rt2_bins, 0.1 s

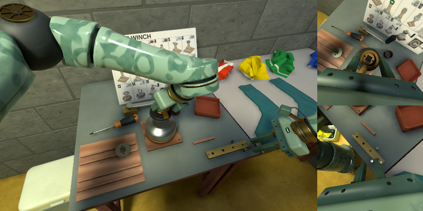R 469 -292 840, 8 57 -82, 99 -14 -1, 24. L 526 32 948, 42 37 -83, 65 -76 0, 52. Base. Head 6 46. Camera 179 8 1297, 70 7 -72, 10 -100 0

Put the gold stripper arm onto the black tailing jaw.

0 128 128 128 128 128 128 200 129 128 126 130 126 128 155 128 128 128 128 128
